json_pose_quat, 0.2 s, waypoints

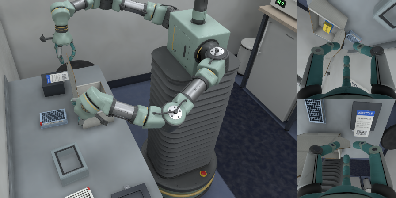R 632 -233 1054, 9 5 -100, -50 -86 -9, 39, tips 0 -28 147, 24 14 147, -24 14 147. L 634 151 1030, 11 -64 -76, 45 72 -54, 40, tips 0 28 147, 24 -14 147, -24 -14 147. Base. Camera 737 1014 1842, -32 -68 -66, -92 39 4
{"right": {"position": [0.632, -0.233, 1.054], "rotation": [0.035, -0.964, 0.262, -0.035], "gripper": 0.039, "thumb": [0.000, -0.028, 0.147], "index": [0.024, 0.014, 0.147], "middle": [-0.024, 0.014, 0.147]}, "left": {"position": [0.634, 0.151, 1.030], "rotation": [0.129, 0.198, 0.917, -0.322], "gripper": 0.040, "thumb": [0.000, 0.028, 0.147], "index": [0.024, -0.014, 0.147], "middle": [-0.024, -0.014, 0.147]}, "base": [0.000, 0.000, 0.000]}

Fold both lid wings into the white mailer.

{"right": {"rotation": [0.034, -0.964, 0.262, -0.035]}, "left": {"position": [0.635, 0.134, 1.032], "rotation": [0.129, 0.228, 0.904, -0.338]}}
